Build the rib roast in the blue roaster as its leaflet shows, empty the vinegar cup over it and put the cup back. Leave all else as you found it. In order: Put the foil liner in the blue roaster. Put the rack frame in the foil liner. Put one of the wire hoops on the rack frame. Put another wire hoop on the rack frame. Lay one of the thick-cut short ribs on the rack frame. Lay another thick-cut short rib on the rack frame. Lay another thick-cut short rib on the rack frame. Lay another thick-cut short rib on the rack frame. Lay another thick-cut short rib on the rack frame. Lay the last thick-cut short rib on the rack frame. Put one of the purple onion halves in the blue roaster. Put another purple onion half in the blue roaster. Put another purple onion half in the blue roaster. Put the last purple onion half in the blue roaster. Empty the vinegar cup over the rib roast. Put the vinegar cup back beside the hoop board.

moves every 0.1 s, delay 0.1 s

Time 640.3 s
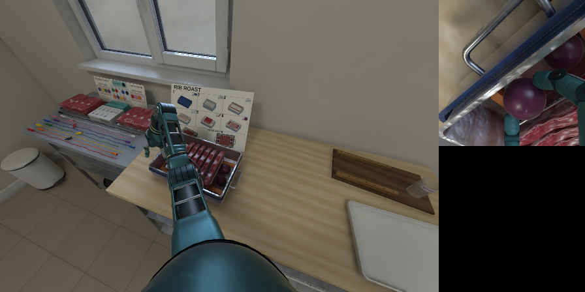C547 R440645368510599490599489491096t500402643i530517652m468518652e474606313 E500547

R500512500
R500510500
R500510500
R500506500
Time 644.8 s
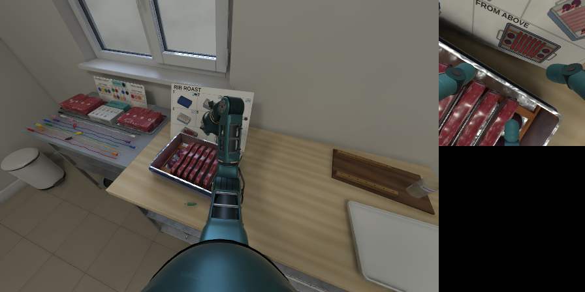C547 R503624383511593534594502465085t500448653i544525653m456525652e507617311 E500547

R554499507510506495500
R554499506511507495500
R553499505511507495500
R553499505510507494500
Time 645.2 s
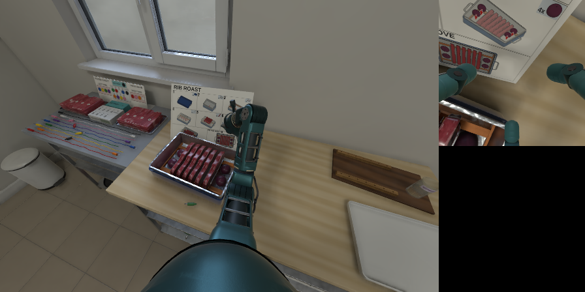C547 R526623386521586547590502457085t500449653i544525653m456526652e517620307 E500547

R553499504510507493500
R551499504510507493500
R543499503508506494500
R532500502506504495500
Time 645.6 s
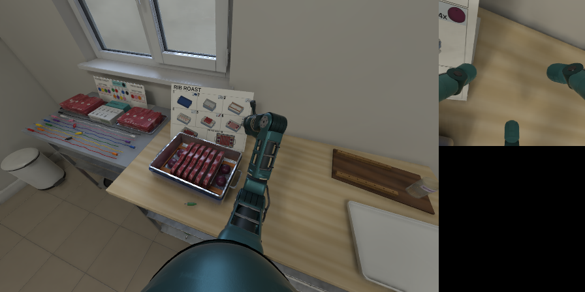C547 R549623389533576556585501448086t500449653i544525653m456526652e524623302 E500547

R517500501
R505500500501501499500
hold
hold
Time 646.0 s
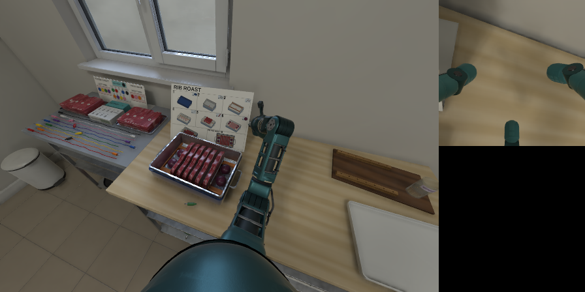C547 R555623389538572558584500446086t500449653i544525653m456526652e527623300 E500547

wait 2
B500500498
B499500494
B497500487
B495500479
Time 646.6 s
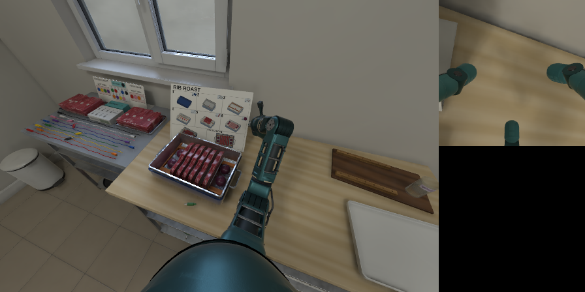C547 R555623389538572558584500446086t500449653i544525653m456526652e527624300 E500547

R502499499 B493500472
B491500465
B490500459
B488500453
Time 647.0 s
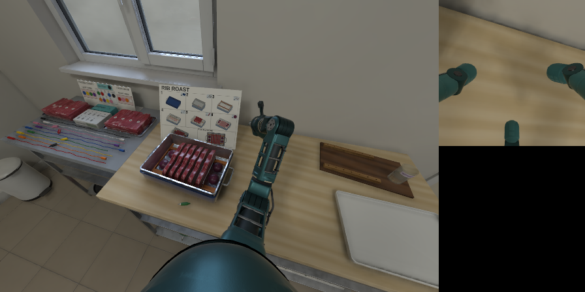C547 R555623389538572558584500445086t500449653i544525653m456526652e527623300 E500547

B487501448
B486501442
R501500499 B485501437
B483501433
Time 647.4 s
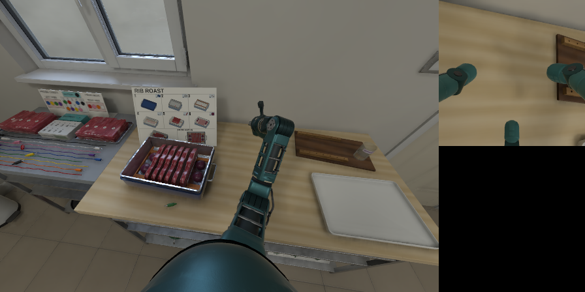C547 R555623389538572558584500446086t500449653i544525653m456526652e527623300 E500547

B482501429
B481501425
B480501421
R500499500 B480502418
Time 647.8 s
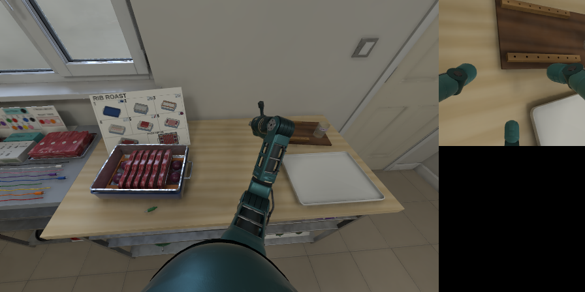C547 R556623389538572558584500446086t500449653i544525653m456526652e527623300 E500547

B479502415
R501499500500501500500 B479502415
R500500499 B479502415
B479502415
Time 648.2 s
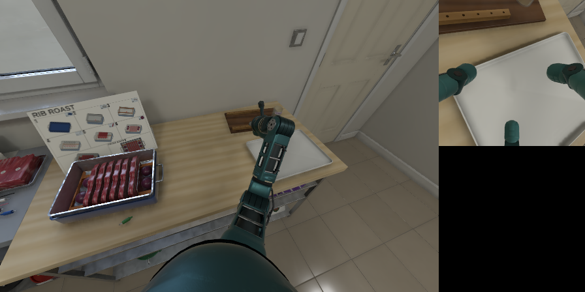C547 R556623389538572558584500445086t500449653i544525653m456526652e530623298 E500547

B479502415
B479502416
B479502418
B480502420
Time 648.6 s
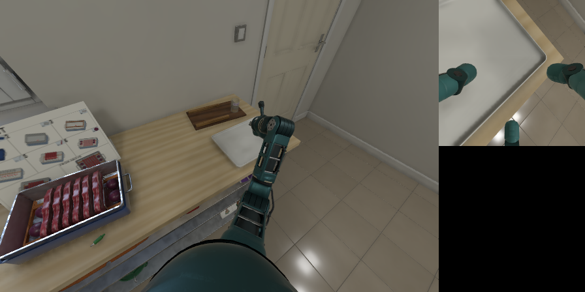C547 R556623389538572558583500445086t500449653i544525653m456526652e527623300 E500547

B481502422
B481502426
B482502430
B483501434
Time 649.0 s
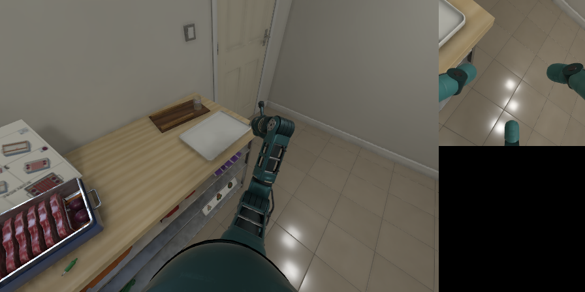C547 R556623389538572558583500445086t500449653i544525653m456526652e527623300 E500547

R499500500 B485501438
B486501442
R499500501 B487501447
B488501454
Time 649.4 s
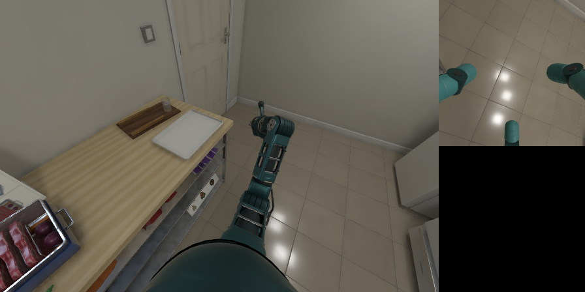C547 R556623389538572558583500445086t500449653i544525653m456526652e527623300 E500547

B490501460
R499500500 B492501466
B494501472
R499500501 B495501480
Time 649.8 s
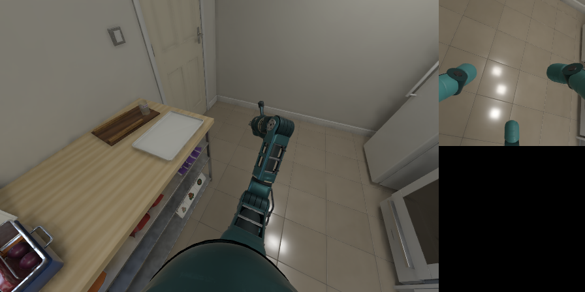C547 R556622389538572558583500445086t500449653i544525653m456526652e528623300 E500547

R499500501 B497501486
R498500501500499500500
hold
hold
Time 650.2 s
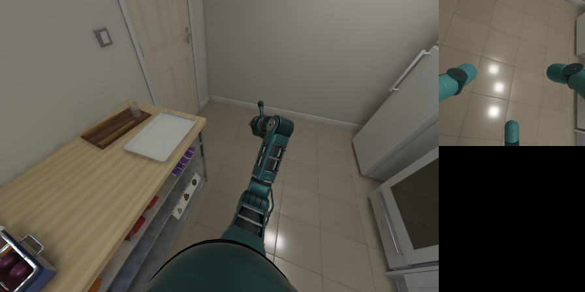C547 R555622389538572558584500445086t500449653i544525653m456526652e527623301 E500547

hold
hold
B500500500
B504500500
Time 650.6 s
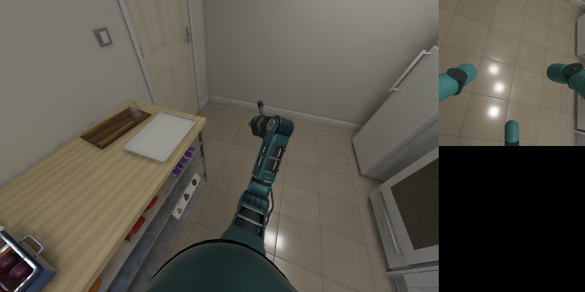C547 R555623389537572558584500446086t500449653i544525653m456526652e527623300 E500547

B514500499
B526500497
B538500493
B548499491
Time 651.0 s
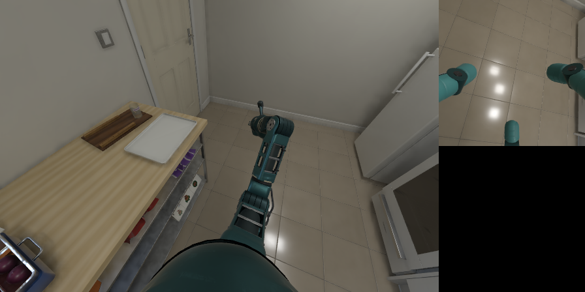C547 R555622390537572558584500446086t500449653i544525653m456526652e527623302 E500547

B556499491
B562499492
B565499493
B565499493
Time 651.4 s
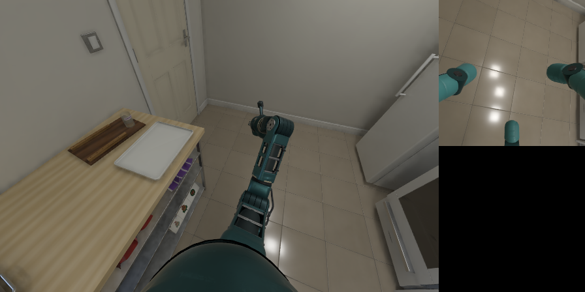C547 R555622389537572558584500446086t500449653i544525653m456526652e527623301 E500547

B563499494
B558499495
B550499496
B541499498
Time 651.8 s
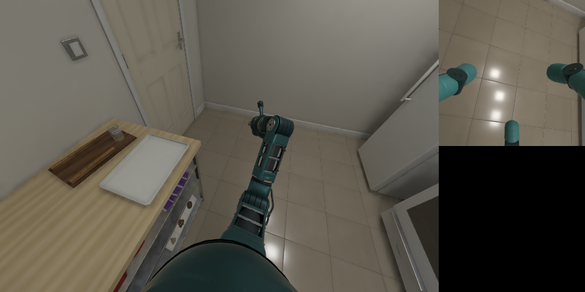C547 R555623389537572558584500446085t500449653i544525653m456526652e527623300 E500547

B529499499
B517499500
B506499503
B502499509
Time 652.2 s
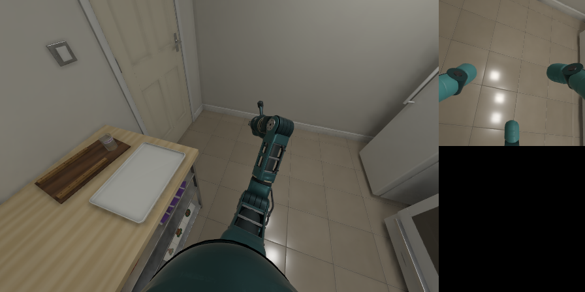C547 R555623389537573558584500446085t500449653i544525653m456526652e527623299 E500547

B502499518
B504499527
R498502502 B506499536
B508499545
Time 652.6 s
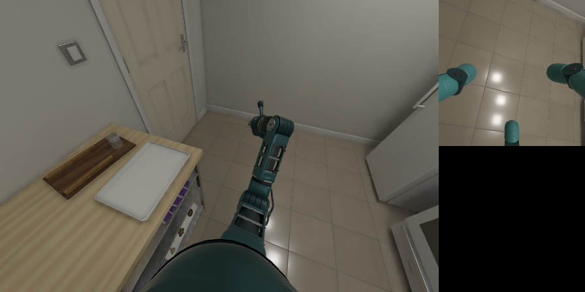C547 R555622389537572558584500446086t500449653i544525653m456526652e527623301 E500547

B509500553
R499499500 B510500560
B511500566
R499500501 B512500572
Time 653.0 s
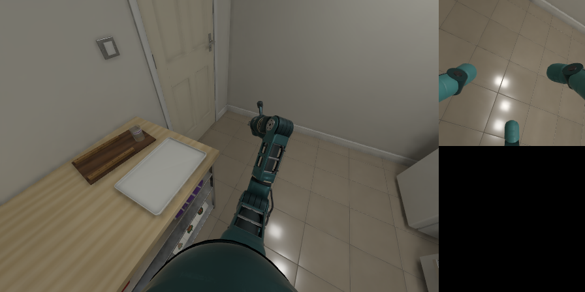C547 R555623389537572558584500446086t500449653i544525653m456526652e527623301 E500547

B513500577
B514500581
B515500584
B515500586
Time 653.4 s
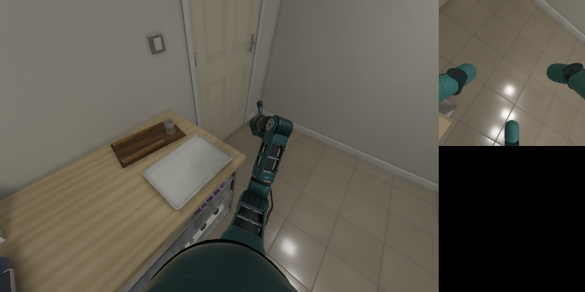C547 R554623389537572558584500446086t500449653i544525653m456526652e527623300 E500547

B515500586
R499500500 B514500585
B514500584
B514500581
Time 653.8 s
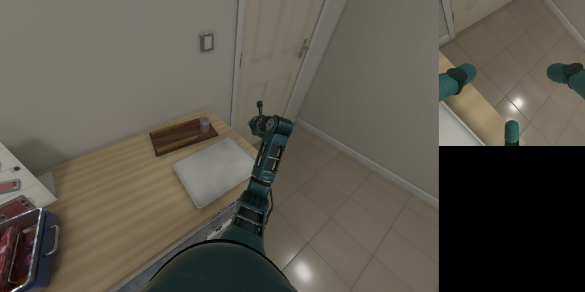C547 R554623389537572558584500446086t500449653i544525653m456526652e527623300 E500547

B513500576
B512500571
R501499499 B511500564
R501499499 B510500556
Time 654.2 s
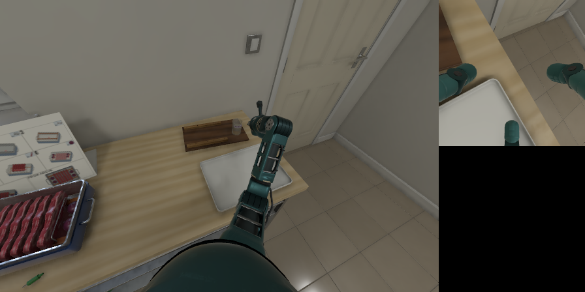C547 R554623389537572558584500446086t500449653i544525653m456526652e527623300 E500547

B509500548
B507500539
R501500500 B505500529
B503500518
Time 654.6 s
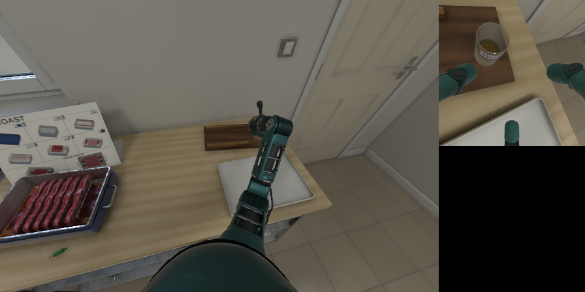C547 R554623389538572558584500446086t500449653i544525653m456526652e527623300 E500547

R501499499 B502500508
R502499499
R502500499
hold
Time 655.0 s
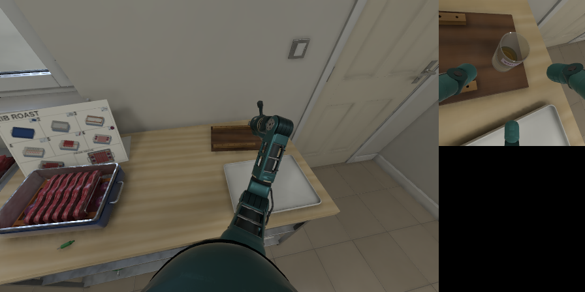C547 R555622389538572558584500446086t500449653i544525653m456526652e527623300 E500547

hold
hold
R507500513500497500500 B500500500
R515499527500494500500
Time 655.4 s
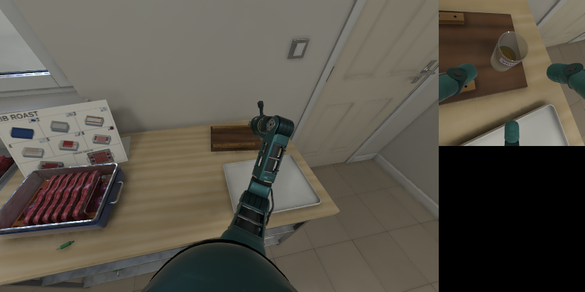C547 R555623389537572558584500446086t500449653i544525653m456526652e527623300 E500547

R521499536500493500500
R521499538501492500500
R519498533501493499500
R514498525501494499500
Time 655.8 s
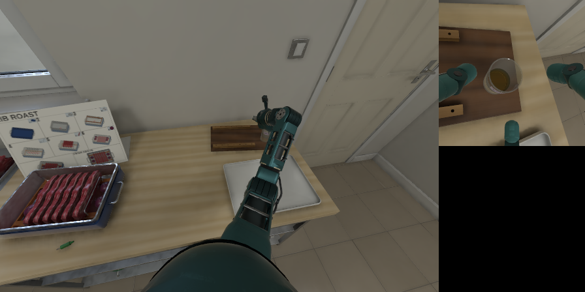C547 R561623401532573561588500453086t500449653i544525653m456526652e533612307 E500547

R507499514
hold
hold
hold
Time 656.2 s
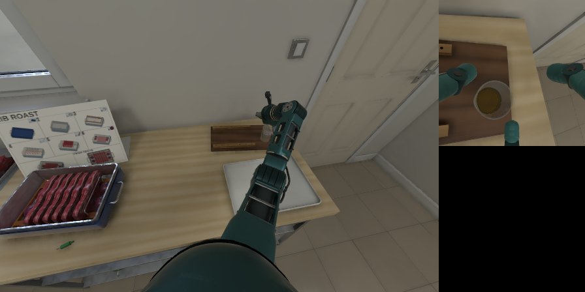C547 R566622410529572563591500459086t500449653i544525653m456526652e537603311 E500547

hold
hold
R501512501
R501524501499499501500
R501530500
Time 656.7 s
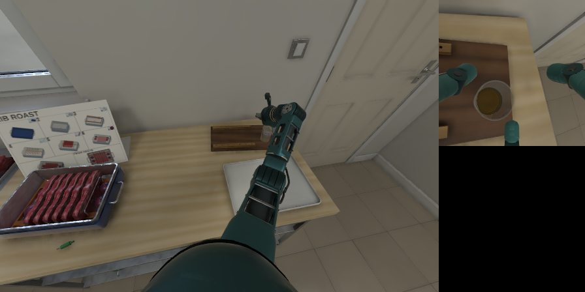C547 R566626410529572563591500459086t500449653i544525653m456526652e537604311 E500547

R501528500500500500500
R500527499
R499523500
R499519500
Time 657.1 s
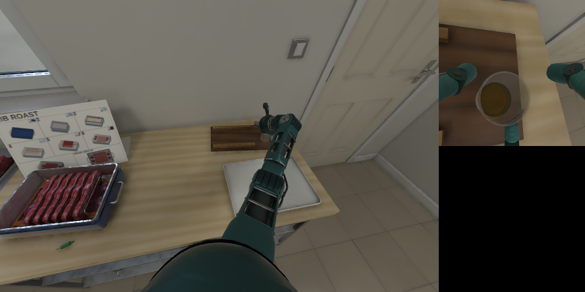C547 R567636410528572563591500459086t500449653i544525653m456526652e536607309 E500547

R500517500
R500510500
hold
hold
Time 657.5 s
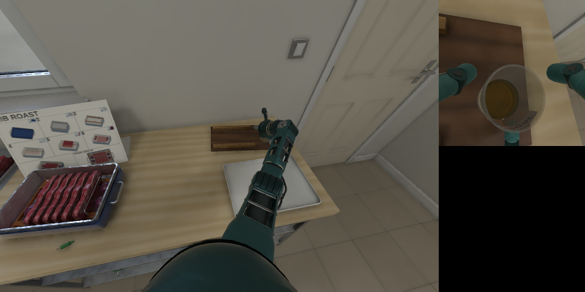C547 R567643410528572563591500459086t500449653i544525653m456526652e535609309 E500547

hold
R500500500
Rt500506500i495497500m505497500
Rt500511500i490494500m510494500
Rt500512500i490494500m510494500
Rt500512500i489494500m510494500
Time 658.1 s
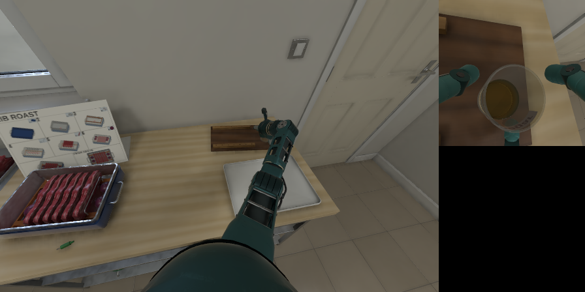C547 R566643410528572563591500459076t500454653i540523653m459523652e535609309 E500547

Rt500512500i489494500m510494500
Rt500502500i496498500m501499500
Rt500504498i495497498m507496498
Rt500510496i491495495m514492495
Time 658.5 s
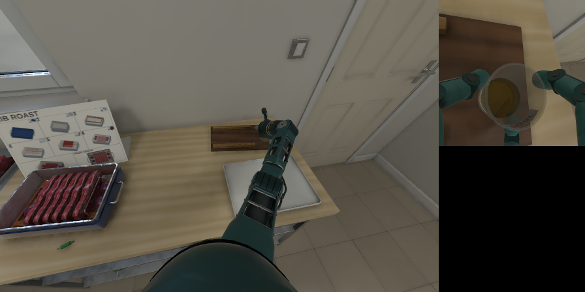C547 R567643410528572563591500459057t500463654i529517653m465520653e535609309 E500547

Rt500514495i487492494m518489493
Ri489494495m517490494
Ri490495497
Ri491495497m517490494
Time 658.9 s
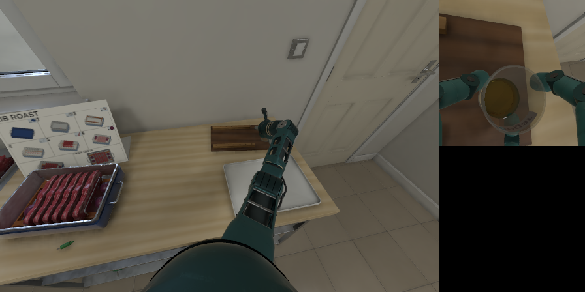C547 R566643410528572563591500459054t500464652i526515651m467519652e535609309 E500547

hold
hold
R500486500
R500471500
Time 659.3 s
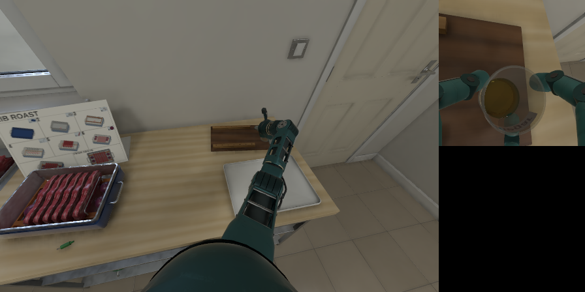C547 R566643410528572563591500459054t500464652i526515651m467519652e535609309 E500547

R499464499i495497498m517489494
R495465497500499500500m516488494
R484469494500497500500i495498499m516488494
R473476490500495500500m516488494
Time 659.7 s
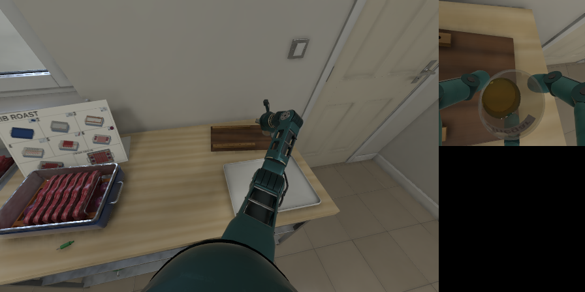C547 R566630410528572563592500460052t500464652i524514650m467519652e536606310 E500547

R461487486500494500500m516488494
R453494483500492500500i494497498m516487494
R450498482499491499500i494497498m516487494
R449499481499491499500i494498498m516487494
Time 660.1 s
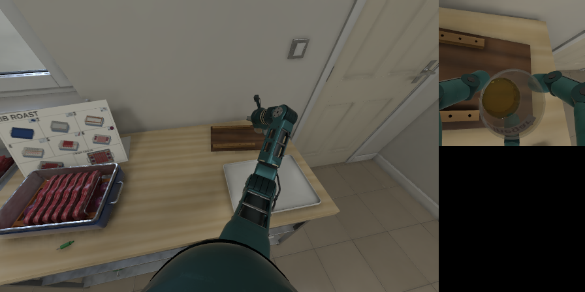C547 R550623404522572566595500468052t500464652i525514651m467519652e530613308 E500547

R449499481499491500500i495498499m516487494
R449499481499491500500i495498499m516486494
R449499481499491500500i495498499m516486494
R449499481500491500500i495498498m516486493
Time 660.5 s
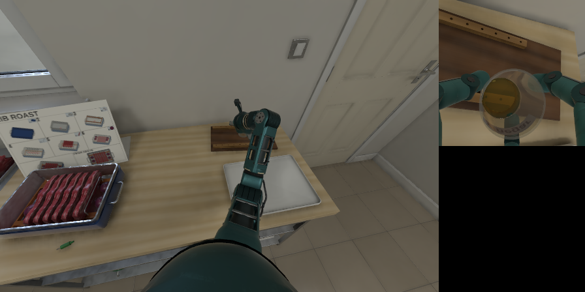C547 R529622396514572568598498481052t500464652i525514651m467519652e521621305 E500547

R449498482500491500500i495498498m516486493
R450498482499491500500i495498498m516486493
R450498481499491500500t499513496i496498499m516485493
R450498481500491500500i496499499m516485493
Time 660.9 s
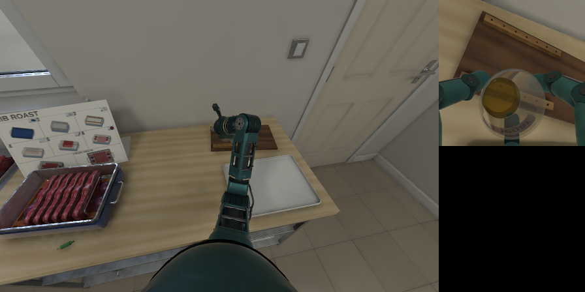C547 R507621388506573569600498494052t500464652i525514651m467519652e512626302 E500547

R450498481499491500500i496499499m516485493
R450498482499491500500i496499499m516485493
R450498482500491500500t499513496i496499499m516485493
R451498482500491500500t499513496i496499499m516485493
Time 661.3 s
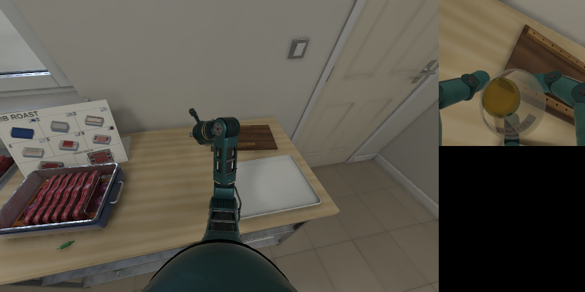C547 R485620380497573568600497507052t500464652i525514651m467519652e503629300 E500547

R451498481500491499500t499513496i496499499m515485493
R450498481500492499500t499513496i497499499m515485493
R450498481501492499500t499513496i497499499m515485493
R450498481501491499500t499513496i497500499m515484493
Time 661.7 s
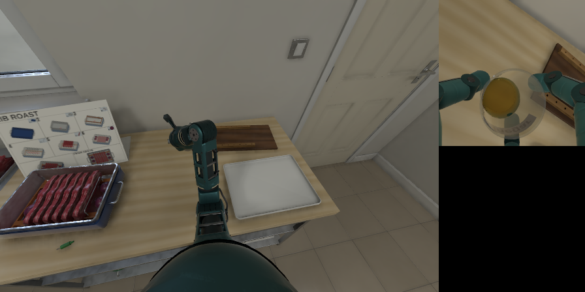C547 R463620372490573568598496519052t500464652i525514651m467519652e492630298 E500547

R452498482502491498500t499513496i497500499m515484493
R454497483502492498500t499513496i497500499m515484493
R457498484503493499500t499513496i497500500m515484493
R458498484503493499500t499513496i497500500m515484493
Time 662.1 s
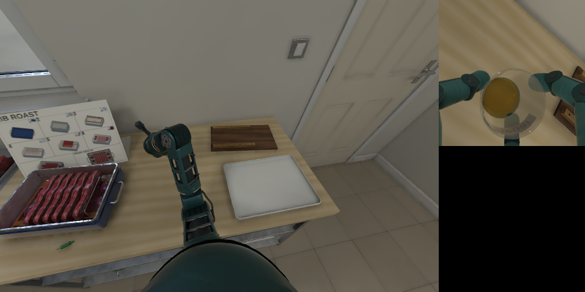C547 R442619364484572568595492531052t500464652i525515651m467519652e482631295 E500547

R459498484503493498500t499513496i497500500m515484493
R458498484504493498500t499513496i497500499m515484493
R458499484504494498500t499513496i497500499m515484493
R459498484504494497500t499513496i497500499m515484493
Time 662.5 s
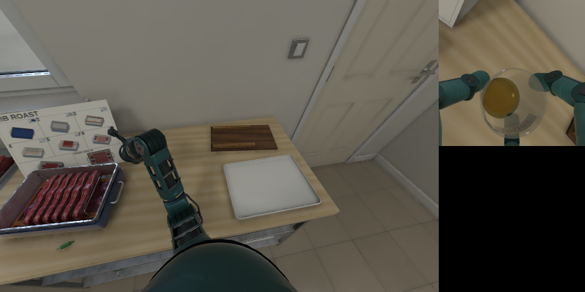C547 R424618357479569570591488540052t500464652i526515652m467519652e472630291 E500547

R459497484505493497500t499513496i497500499m515484493
R459498484505493497500t499513496i497500499m515484493
R459499484505494497500t499513496i497500499m515484493
R458498484505494498500t499513496i497500499m515484493
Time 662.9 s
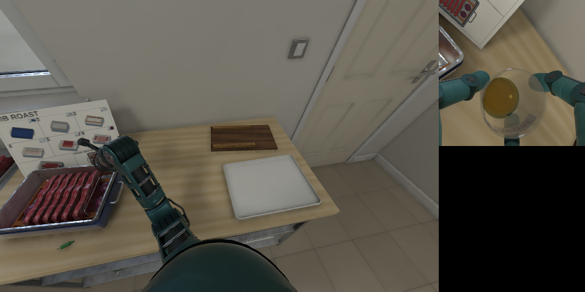C547 R406618351475565572586481547052t500464652i526515651m467519652e463628287 E500547

R458498484505493498500t499513496i497500499m515484493
R459498484505493497500t499513496i497500499m515484493
R459498484505493497500t499513496i497500500m515484493
R459498484505494497500t499513496i497500500m515484493
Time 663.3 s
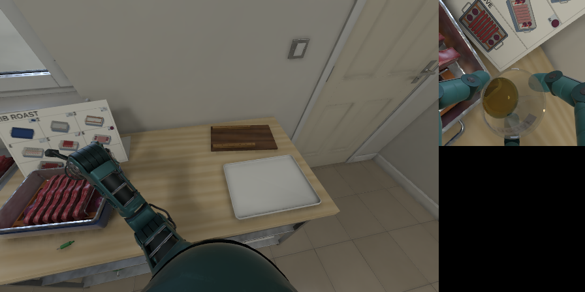C547 R388617344471561574580473553052t500464652i526515651m467519652e454625282 E500547

R459498484505494497500t499513496i497500500m515484493
R460498484505493498500t499513496i496500499m515484493
R464498486505494498500t499513496i496500499m515484493
R472499489503495498500t499513496i497500499m515484493
